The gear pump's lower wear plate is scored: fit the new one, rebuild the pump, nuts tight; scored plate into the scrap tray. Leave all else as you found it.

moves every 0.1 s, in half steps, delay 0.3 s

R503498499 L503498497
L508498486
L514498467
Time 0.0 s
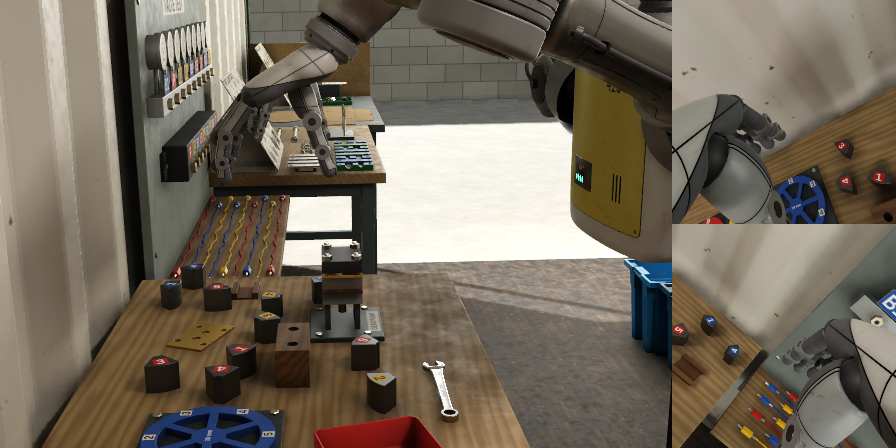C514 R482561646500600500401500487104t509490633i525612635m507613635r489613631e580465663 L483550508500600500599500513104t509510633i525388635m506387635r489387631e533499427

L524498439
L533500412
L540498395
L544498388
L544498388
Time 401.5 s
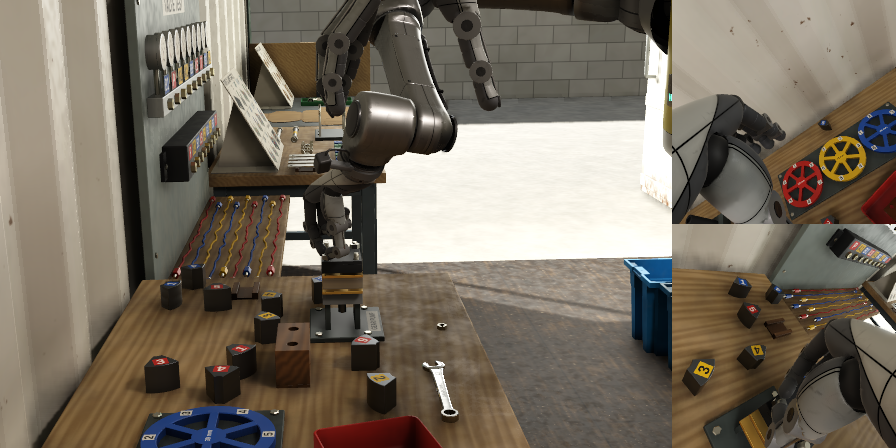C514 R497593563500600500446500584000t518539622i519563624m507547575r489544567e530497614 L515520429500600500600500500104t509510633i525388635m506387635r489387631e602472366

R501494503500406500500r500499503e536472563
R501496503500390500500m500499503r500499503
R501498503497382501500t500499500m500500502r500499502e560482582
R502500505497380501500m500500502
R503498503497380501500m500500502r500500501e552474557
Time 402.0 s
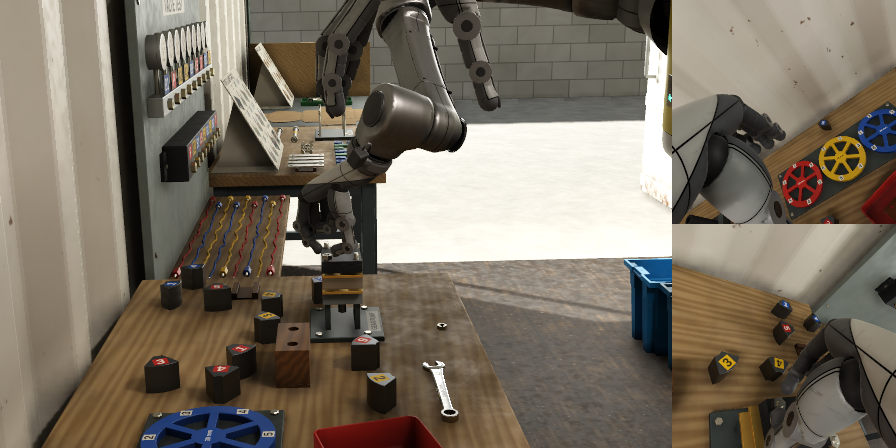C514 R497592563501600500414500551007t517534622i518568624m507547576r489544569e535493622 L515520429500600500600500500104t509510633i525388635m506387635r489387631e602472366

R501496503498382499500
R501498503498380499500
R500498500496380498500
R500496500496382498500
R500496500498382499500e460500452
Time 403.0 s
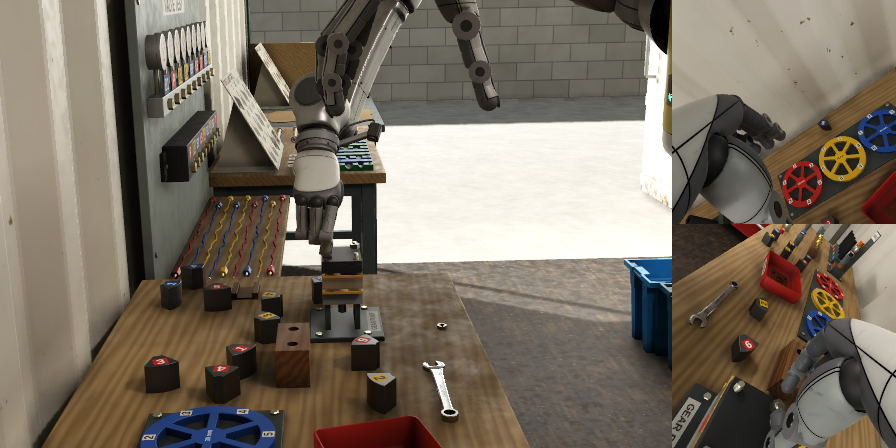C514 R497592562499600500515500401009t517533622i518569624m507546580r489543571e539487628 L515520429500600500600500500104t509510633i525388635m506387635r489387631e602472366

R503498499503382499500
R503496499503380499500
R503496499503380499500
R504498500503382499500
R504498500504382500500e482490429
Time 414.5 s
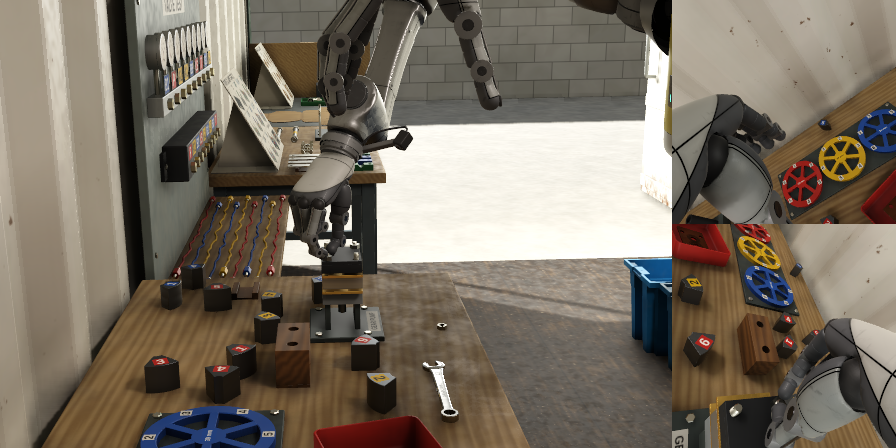C514 R496593563499600500431499428000t518539623i519561624m507548568r489546560e546483636 L515520429500600500600500500104t509510633i525388635m506387635r489387631e602472366

R504506502500558500500t503524489e490534498
R506506502500558500500t503524489e489544495
R506506501501558498500t503524489
R504506500501558498500t503524488
R505506498500558500500t503524488
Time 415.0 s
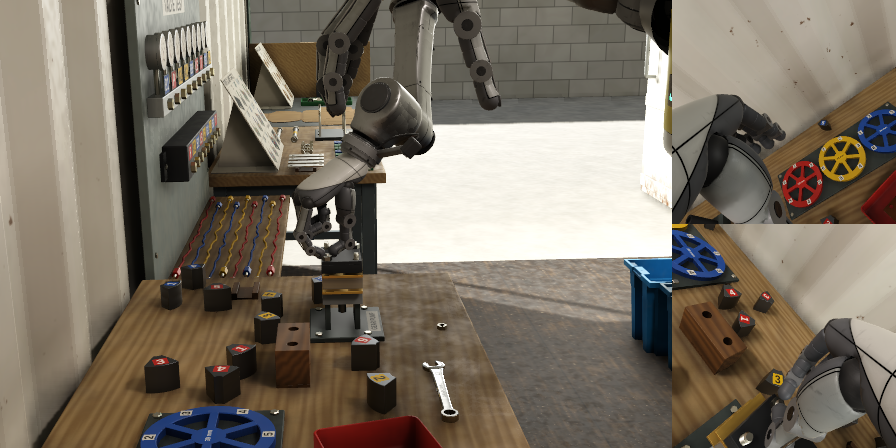C514 R496593563499600500404499472000t518539623i519561624m507548568r489546560e545488635 L515520429500600500600500500104t509510633i525388635m506387635r489387631e602472366

R506506496502558501500t503525488e464518456
R504506495502558501500t503524489
R502506494500558500500t503524488i504480488e465514450
R502506494501554498500t503524489i504481489
R502506494503536499500t503524489
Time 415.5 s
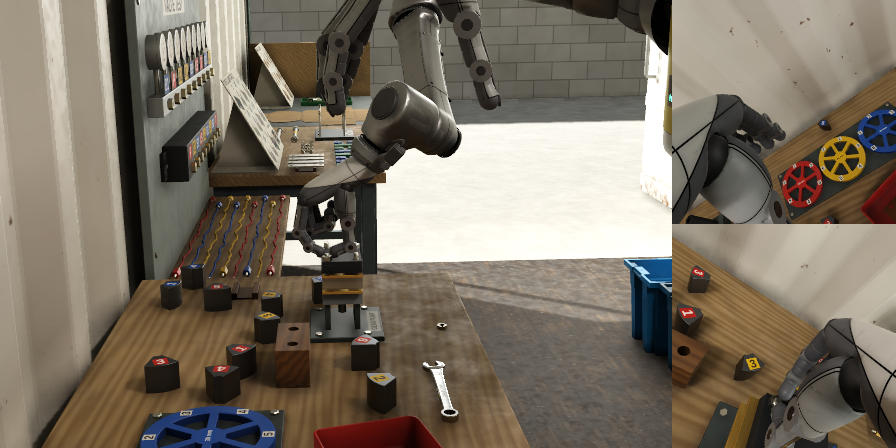C514 R497593564500600500402500518000t518539623i519561623m507548568r489546560e540492630 L515520429500600500600500500104t509510633i525388635m506387635r489387631e602472366

Rt503524489i504480488
Rt503524489
R502506496t503524489
R502500501500500500500t503524489
Rt503524489
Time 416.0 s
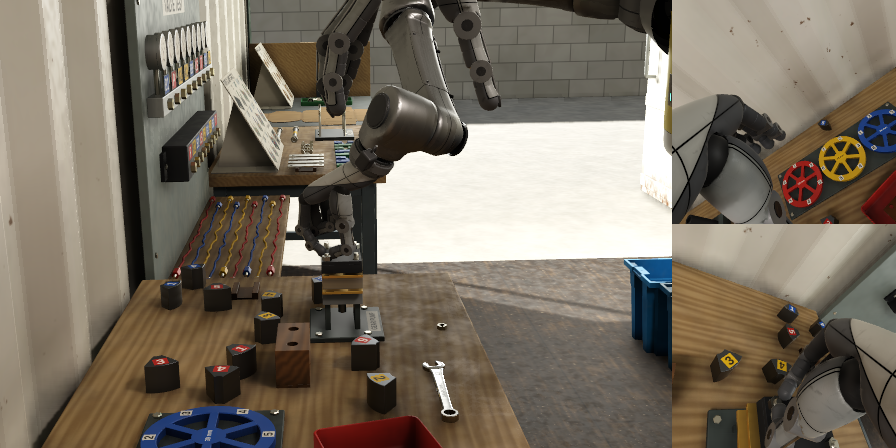C514 R497593564500600501415500553000t518539623i519560623m507548568r489546560e534493622 L515520429500600500600500500104t509510633i525388635m506387635r489387631e602472366

Rt503524489
Rt503524489
R502498501t503524489
Rt503524489
Rt503524489i505479487
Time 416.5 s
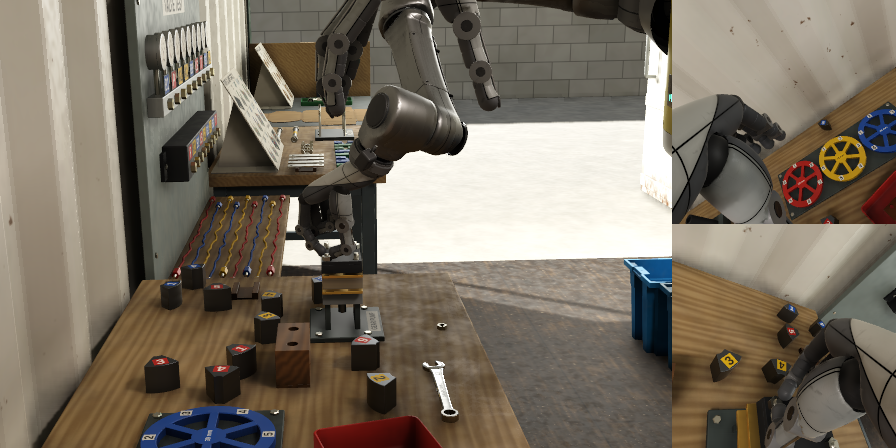C514 R497593564500600500415500553000t518539623i519560624m507548568r489546560e535493622 L515520429500600500600500500104t509510633i525388635m506387635r489387631e602472366

Rt503524489
Rt503524489
Rt503524488
Rt503524488
Rt503524488
Rt503524488
R502500501t501514494i502488493
R501504498500498500500t500501500i500499500
R502506496500494500500t500499500i500501500
R502506496500492500500
R501504498500490500500t500498500i500501500
R502500501498488499500t500498500i500501500
R504496502498488499500t499495500i499505500
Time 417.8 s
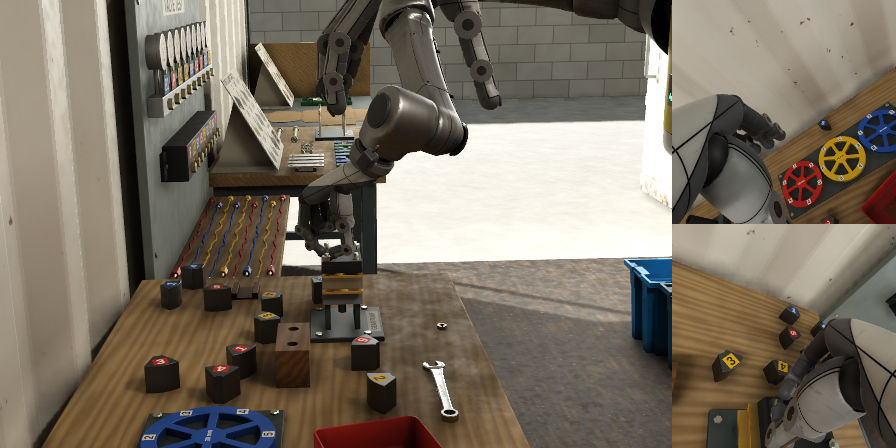C514 R497593563500600501413499550000t518538623i519562624m507548568r489546560e535494623 L515520429500600500600500500104t509510633i525388635m506387635r489387631e602472366

Rt499493499i499508499m500499505r500498505
Rt499496499i499506500m500498508r500497507
Rm500499509r500498508
Rm500500507r500499506
Rt500501500i500499500r500500504
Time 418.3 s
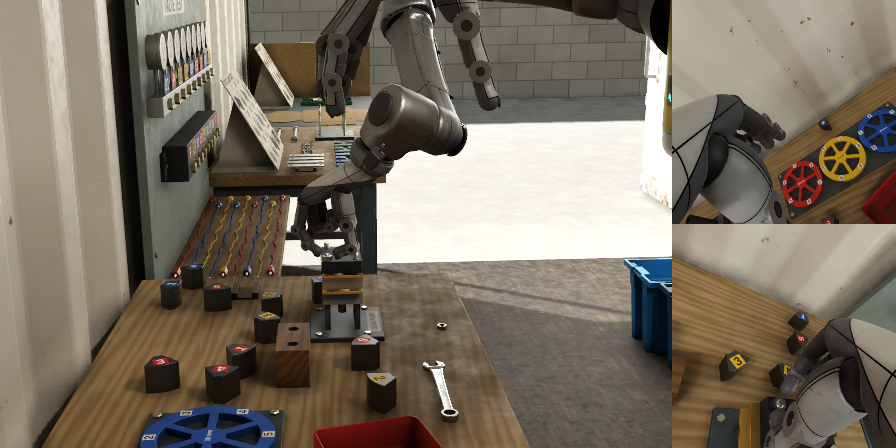C514 R497593563500600500410500543010t517532623i518569623m507547573r489544564e536493624 L515520429500600500600500500104t509510633i525388635m506387635r489387631e602472366

hold
R501500503r500500501
Rm500500501r500500501
hold
R502498501
hold
Rt500499500i500501500
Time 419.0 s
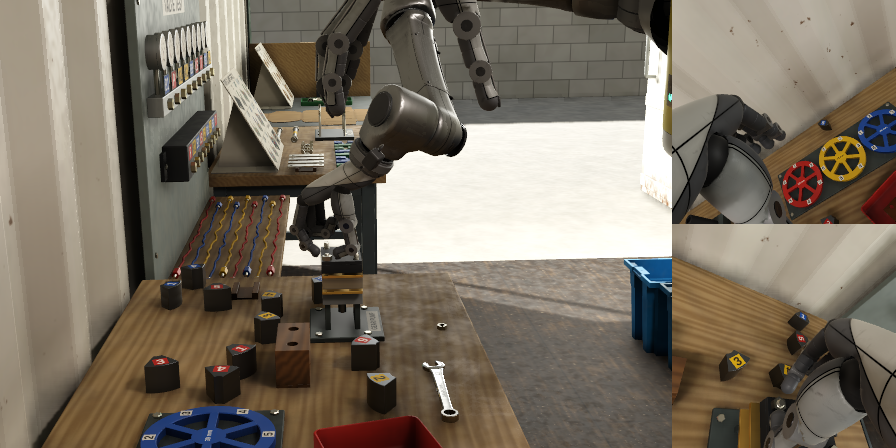C514 R497593563500600500410500543009t517533622i518569624m507546580r489543571e536493624 L515520429500600500600500500104t509510633i525388635m506387635r489387631e602472366

R503486508500492500500
R506472518500478500500
R510476543500448500500e555468569
R514490569500416500500e590472604
R519498589498396499500e625492625
R521500594497390501500e626488608
R518500595497388501500e597474568
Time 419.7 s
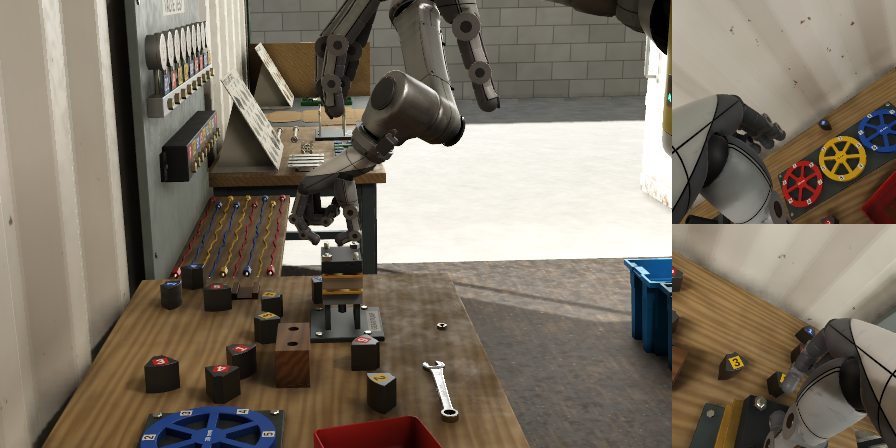C514 R498589570500600501400500509010t517532622i518570624m507547580r489543571e547488638 L515520428500600500600500500104t509510633i525388635m506387635r489387631e602472366

R518500590498386499500
R515506581498388499500e520480509
R512512573498388499500e496512500
R515526565499386497500e473548493
R514538558500386496500e455570483
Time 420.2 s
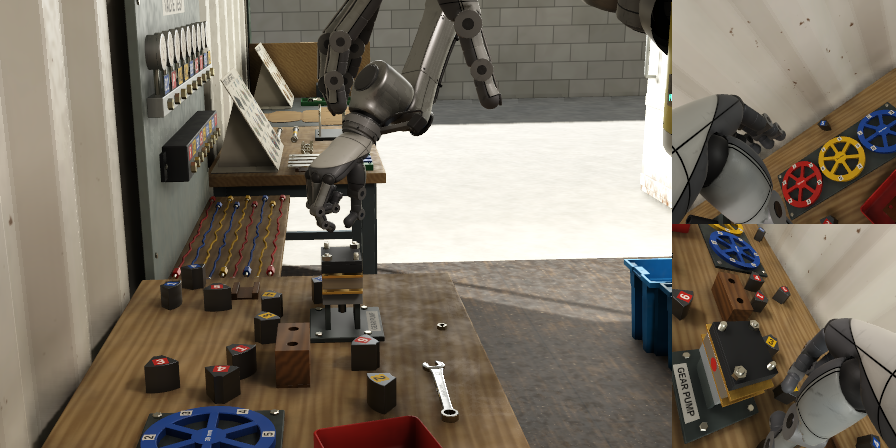C514 R502590591499600501432500427010t517532622i518570624m507547580r489543571e567483653 L515520429500600500600500500104t509510633i525388635m506387635r489387631e602472366

R512552544502388496500e431572462
R507562529501390498500e411564438
R503570512501392498500e408566426
R501572503503396499500e414568417 Le496504498
R503562499503416499500e433556428
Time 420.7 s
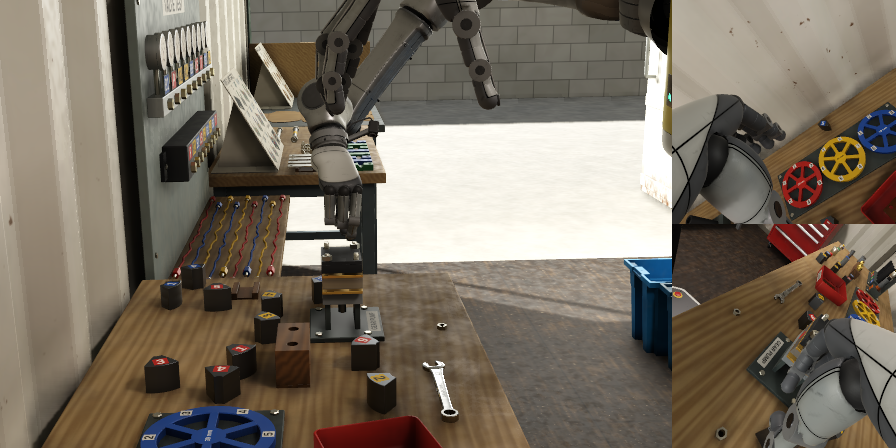C514 R505601606499600499536499407010t517532622i518570624m507547580r489543571e556496647 L515520430500600500600500500104t509510633i525388635m506387635r489387631e602472366

R503544499503442499500e457546449
R503524499503468499500
hold
R502500501
hold
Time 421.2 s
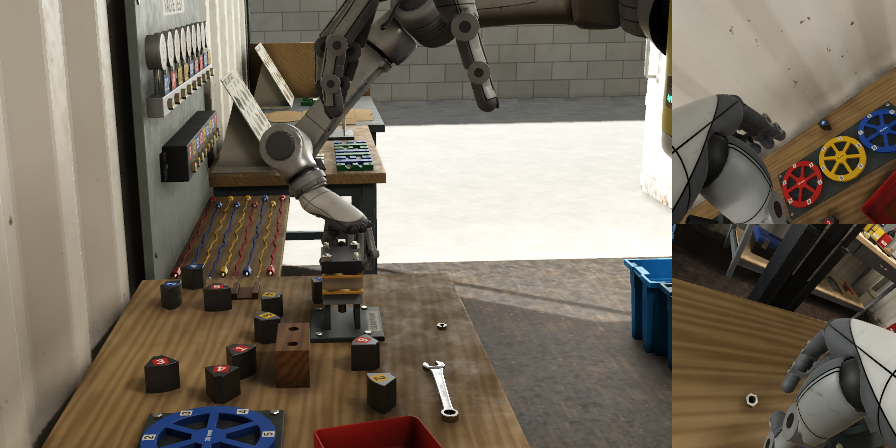C514 R505615607500600499584499446010t517532622i518570624m507547580r489543571e543507635 L515520429500600500600500500104t509510633i525388635m506387635r489387631e602472366

R504500502
R516510513
R528520527500502500500
R527530524
R516534513
R508524506
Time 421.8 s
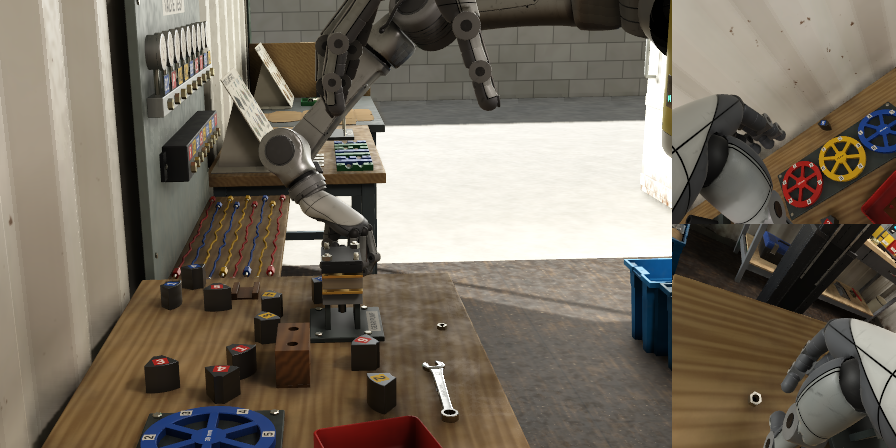C514 R507617608501600500585500448010t517532622i518570624m507547580r489543571e543510635 L515520429500600500600500500104t509510633i525388635m506387635r489387631e602472366

R502508501
hold
hold
hold
hold
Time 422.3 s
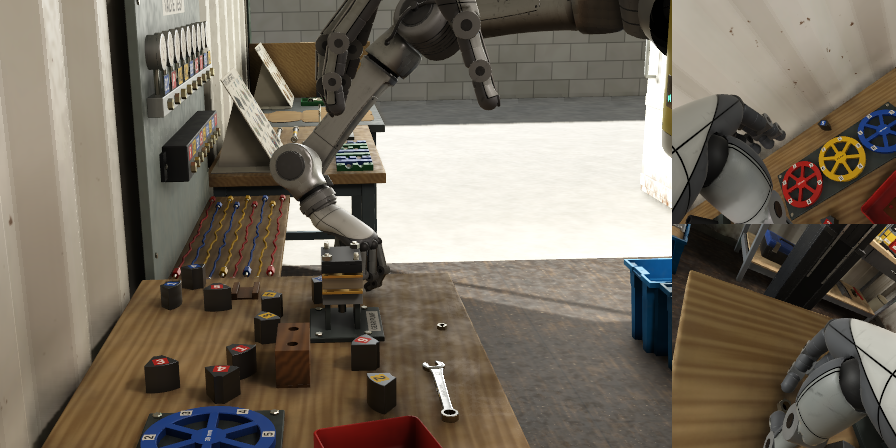C514 R510622611501600500585499447010t517532622i518570624m507547580r489543571e544513635 L515520429500600500600500500104t509510633i525388635m506387635r489387631e602472366

Rt500504500i500497500
Rt501505500i501495500
Rt501505500i501495500
Rt501505500i501495500
Rt501505500i500495500
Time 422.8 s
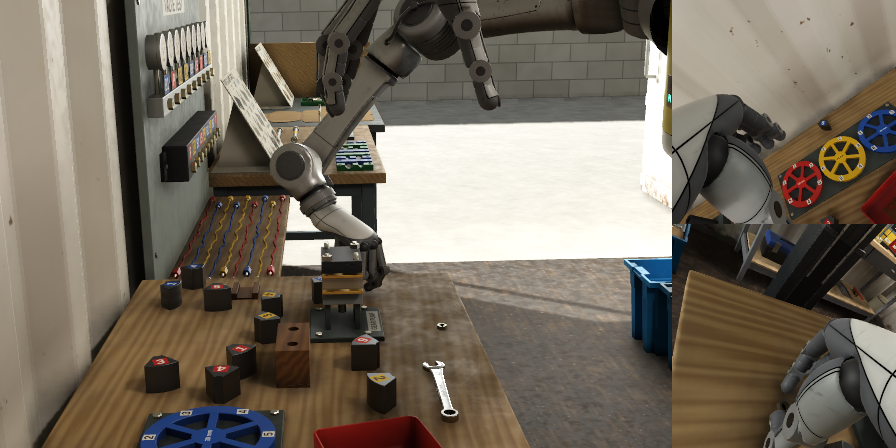C514 R510622611500600500585500447008t517533623i518569624m507547580r489543571e544513635 L515520429500600500600500500104t509510633i525388635m506387635r489387631e602472366

Rt501505500i500495500
Rt501505500i500495500
Rt500503499i500497499
Rt501506497i501494496m500500498r500500498
Rt501509496i502491495m500500496r500500497
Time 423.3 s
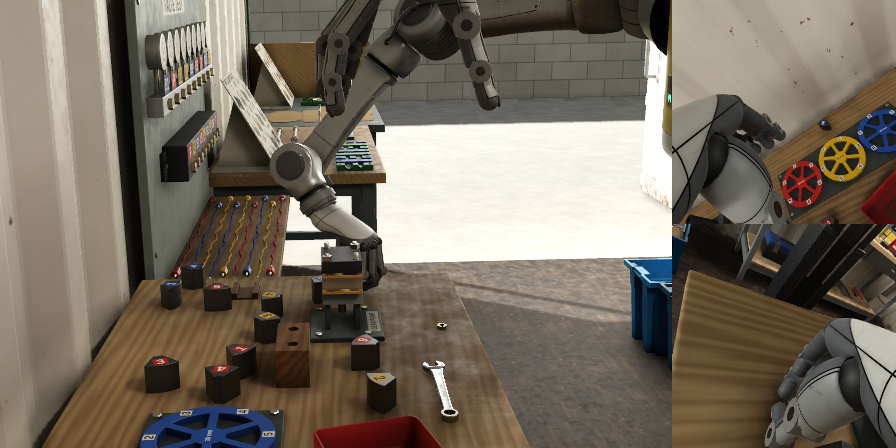C514 R510622611500600500585500447000t518540623i519562625m507547580r489543571e544513635 L515520429500600500600500500104t509510633i525388635m506387635r489387631e602472366

Rt501510496i502491495r500500497
Rt501508497i502492496m500500496r500500497
Rt501506497i501495497m500500497r500500497
R502496501t500505498i500496498m500500497r500500497
R502490501m500500497r500500497
R503486499r500501498
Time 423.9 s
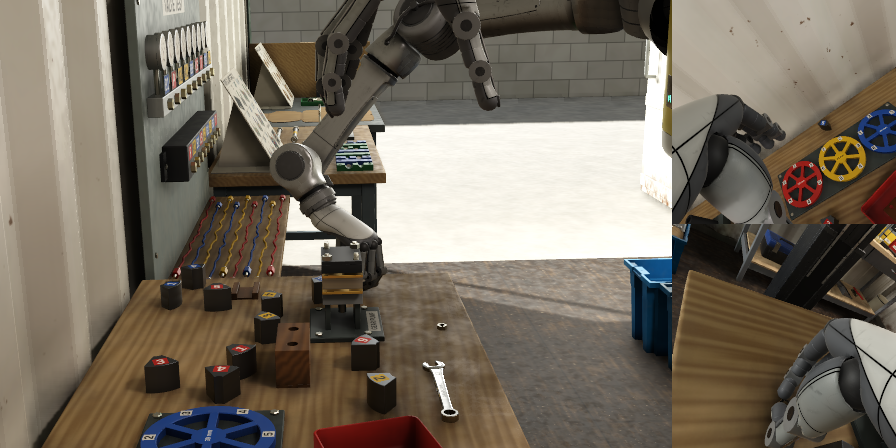C514 R510622611500600500585500447000t518540623i520562624m507547575r489543567e544513635 L515520429500600500600500500104t509510633i525388635m506387635r489387631e602472366

R503482499m500501498
R502476501
R502478501
R503486499
hold
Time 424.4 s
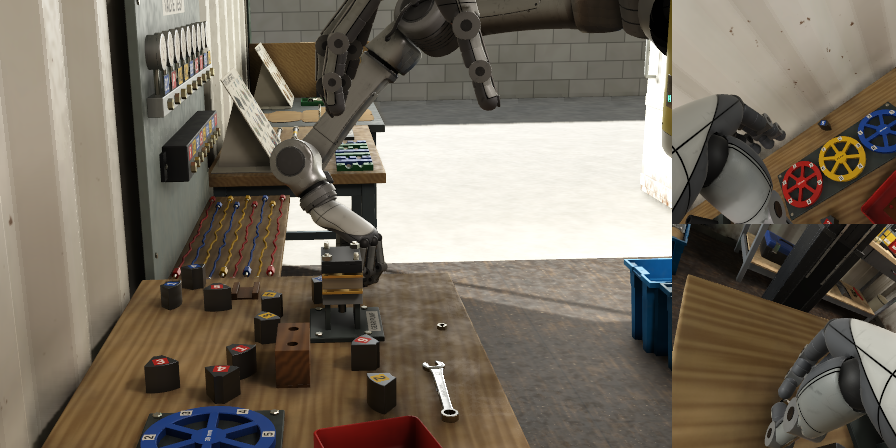C514 R510620611500600500585500447000t518540623i519562624m507547571r489544564e544511636 L515520429500600500600500500104t509510633i525388635m506387635r489387631e602472366

hold
R502500501
R502492501500492500500
R503476499500472500500
R506456496500446500500
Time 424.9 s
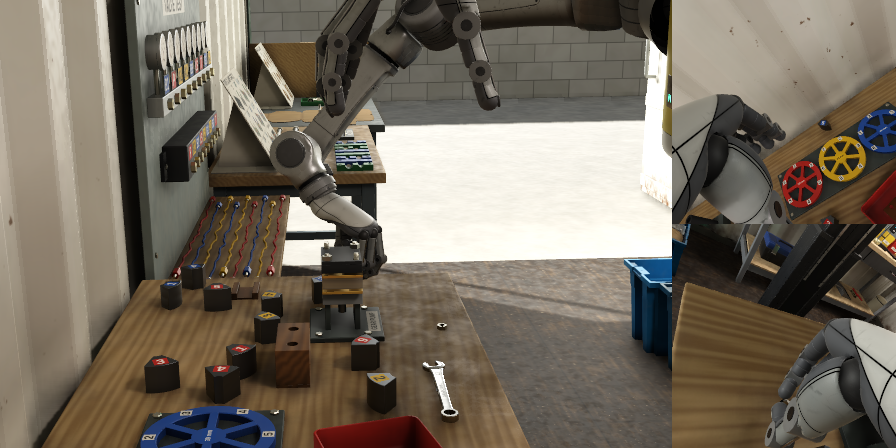C514 R510617611500600500585500447000t518540623i519562624m507548571r489544564e545509637 L515520429500600500600500500104t509510633i525388635m506387635r489387631e602472366

R509436493500418500500t500505498i501495497r500501499e479454478
R509424489500398500500t500506498i501494497
R510424487500388500500t500507498i501493497m500500499r500501498
R511430481503386499500t500508497i501492496m500501498
R510440472503386499500t501509496i502491496m500501498r500501498
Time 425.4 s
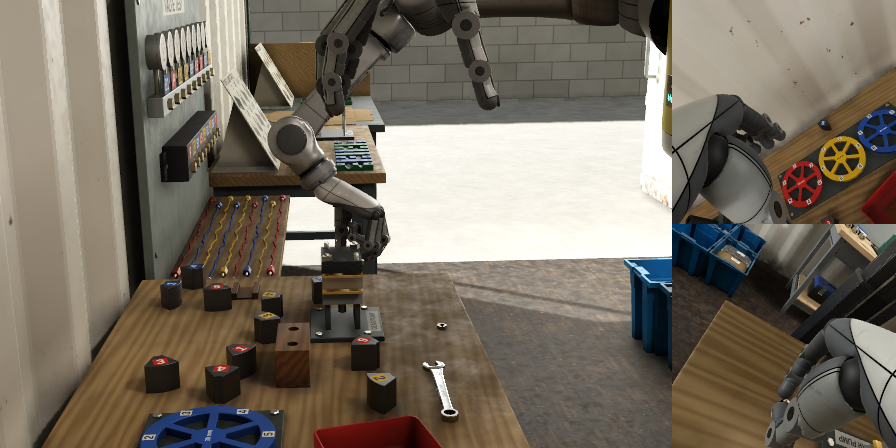C514 R511607610500600499600500491000t518540623i519562624m507548571r489545563e542502634 L515520429500600500600500500104t509510633i525388635m506387635r489387631e602472366

R509450465503386499500t501510496
R508462456501384498500t501510496m500500499e486456466
R506472446501384498500t500510496
R501484437502386501500t501509496
R499492430502388501500t501509496
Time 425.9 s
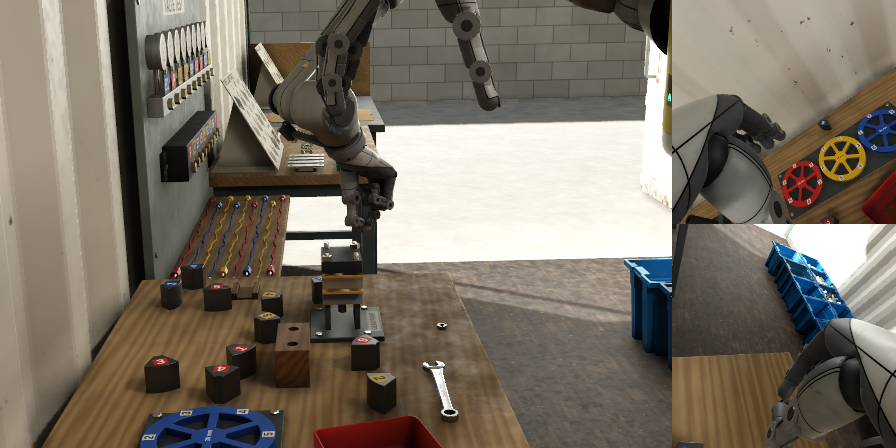C514 R513592603500600499559501580000t518540623i519562624m507549569r489546561e539484627 L515520429500600500600500500104t509510633i525388635m506387635r489387631e602472366

R498496428500386500500t501509496
R497498427500386500500t501509496e488472462
R494498428500388500500t501509496e493472466
R493498430499388502500t501509496e499472478
R491498429497392501500t501509497i501490495
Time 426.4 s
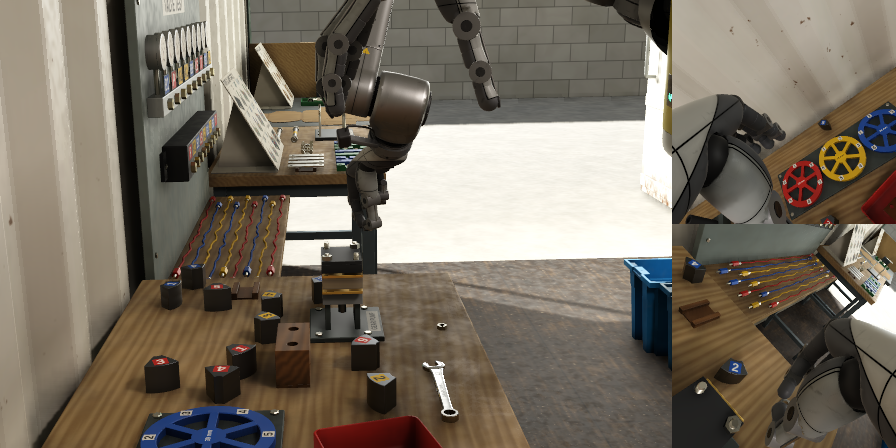C514 R512589584500600500451500587000t518540622i519562624m507549568r489546561e534473615 L515520429500600500600500500104t509510633i525388635m506387635r489387631e602472366

R492498438498406499500e510494517
R493498456498428499500e512504527
R496500474497454501500
R499500491
R503500499497496501500t501508497i502492496
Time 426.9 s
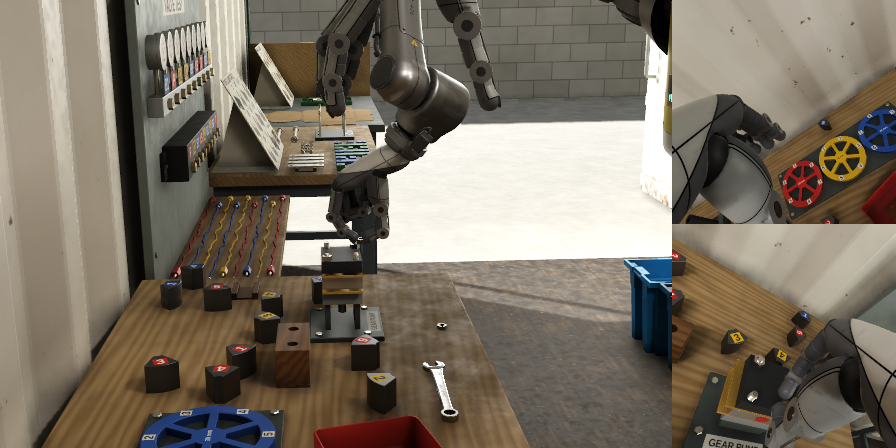C514 R509589566501600501401501516000t518540623i519562624m507549568r489546561e535469614 L515520429500600500600500500104t509510633i525388635m506387635r489387631e602472366

Rt500505498i501494497
R501498503t500504498i501495498m500500501r500500501
R500498500m500500502
R499500493t500505498m500499502r500499502
R497500486t500505498m500499502
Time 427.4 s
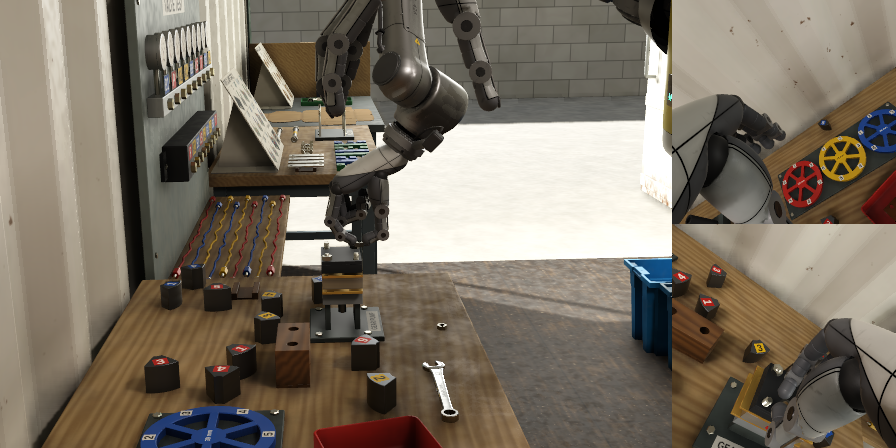C514 R509589565500600500400500507000t518540623i519562624m507549568r489546561e536469615 L515520429500600500600500500104t509510633i525388635m506387635r489387631e602472366

R497500486
R498502488
hold
R502504501
R501504503
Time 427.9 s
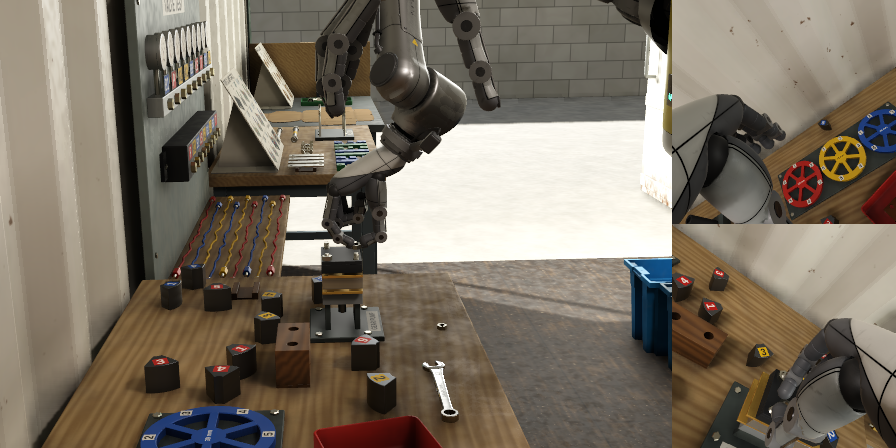C514 R508589562500600500400500508000t518540623i519562624m507547571r489545563e534470612 L515520429500600500600500500104t509510633i525388635m506387635r489387631e602472366

R501504503
R502504501
R504504502
R504504502
R501504503
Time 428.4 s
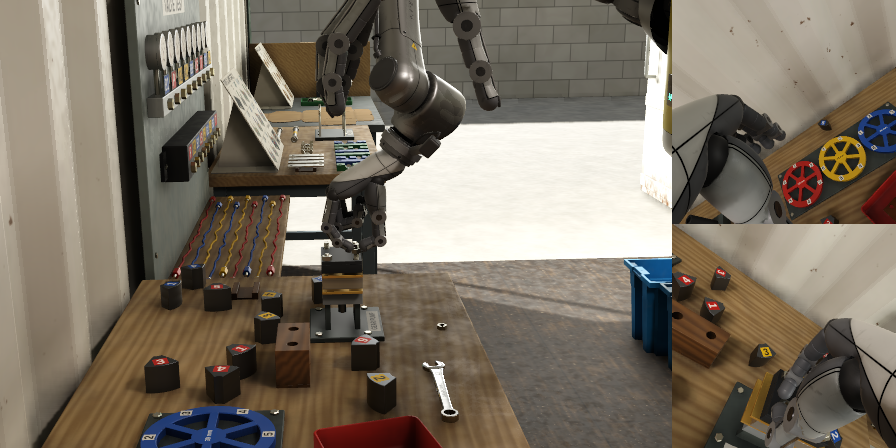C514 R508591561500600500400500508000t518540622i519562624m507547571r489545563e534471612 L515520429500600500600500500104t509510633i525388635m506387635r489387631e602472366

R501502503
Rt500505498
Rt500505499
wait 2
R503502503t500505498
R501504503500516500500
R499504502500548500500
R499504502500580500500t501506498i501494497e471532455
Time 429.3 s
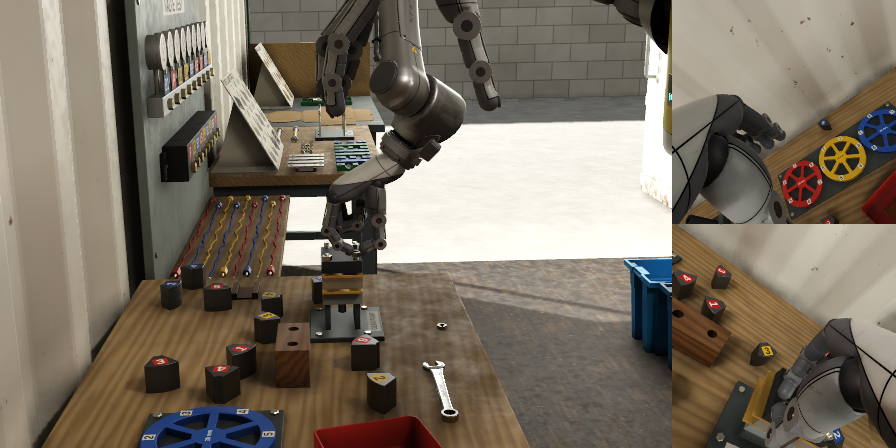C514 R508592561500600500400500508000t518539623i519562624m507547571r489545563e533472612 L515520429500600500600500500104t509510633i525388635m506387635r489387631e602472366

R498504504500602500500t501507498m500501499r500501499
R500504504500614500500t501508497i501493496m500501498r500501498
R502502505500618500500t501510496i501492496m500501498e477550462
R504502506500620500500t501510496m500500498
R506502507500620500500t501510496
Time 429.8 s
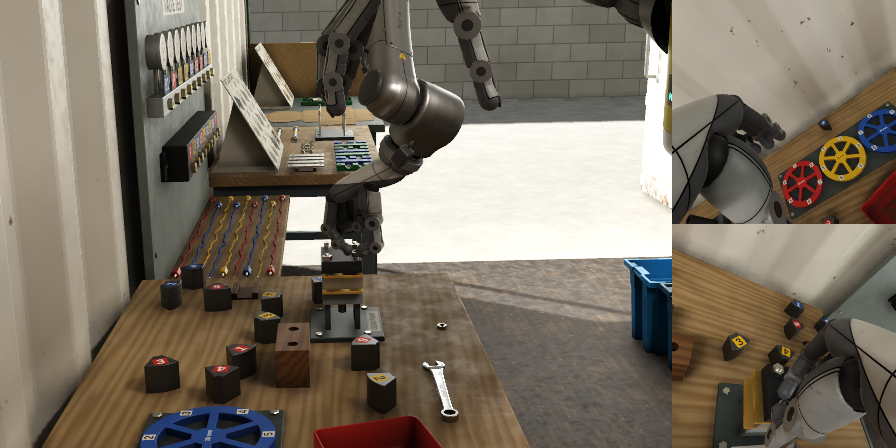C514 R507592562500600500417500555000t518539623i519562624m507548571r489546563e529478605 L515520429500600500600500500104t509510633i525388635m506387635r489387631e602472366

R508502506500620500500t501510496
R510502502500618500500t501510496
R511502500498620499500e500550515
R509502499498618499500e505546524
R507502499498620499500e510546537
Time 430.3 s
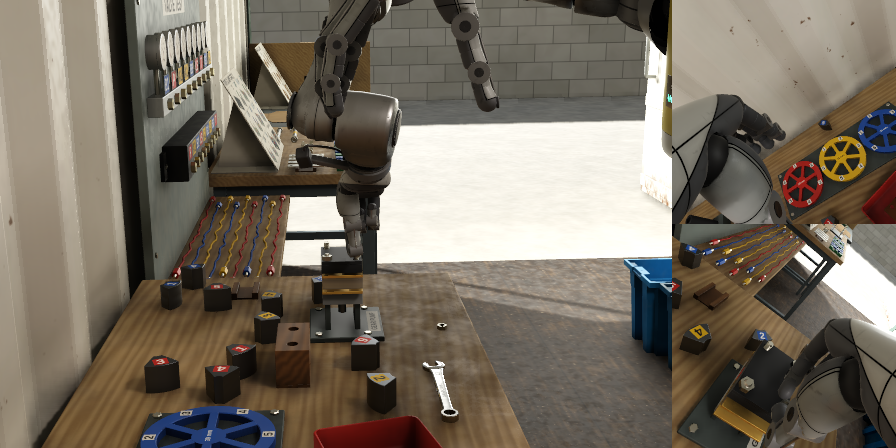C514 R507592563499600500520500598000t518539623i519562624m507548568r489546561e525493601 L515520429500600500600500500104t509510633i525388635m506387635r489387631e602472366

R506502496498620499500
R505502498498620499500
R503502497498620499500
R503502497498620499500
R502504496499620502500e546516581
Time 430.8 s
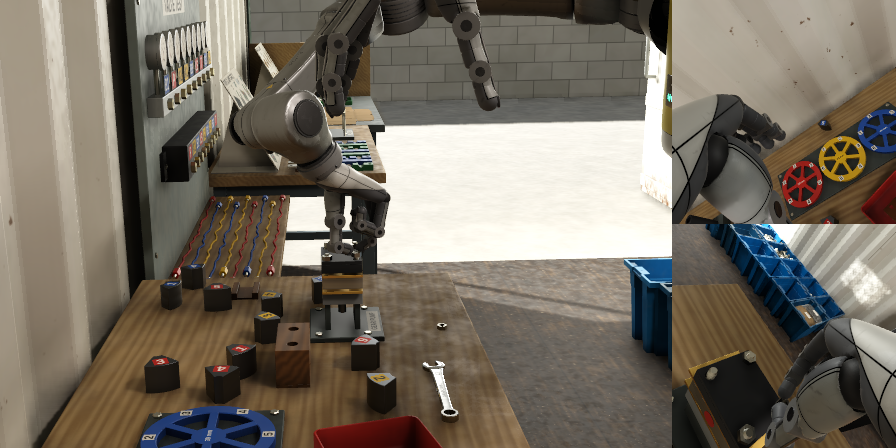C514 R507592563500600501596500529000t518539622i519562624m507548568r489546561e529503612 L515520429500600500600500500104t509510633i525388635m506387635r489387631e602472366

R501504498499618502500
R501502498497620501500
R500502500497620501500
R498504499498620499500e561480570 Le493500501
R498504499498620499500
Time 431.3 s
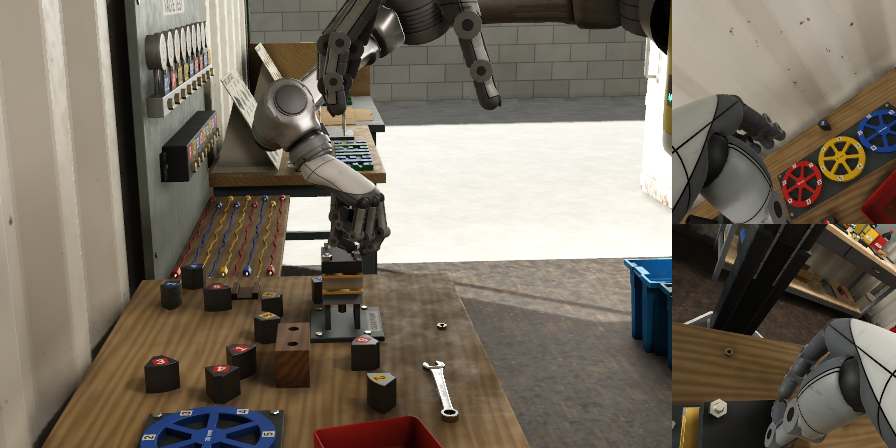C514 R508592563500600501572501430000t518539622i519562624m507548568r489546561e542506634 L516520429500600500600500500104t509510633i525388635m506387635r489387631e602472366

R497504501499620502500
R497504501499606502500
R498502499497576501500
R498502499497554501500
R501502498498544499500
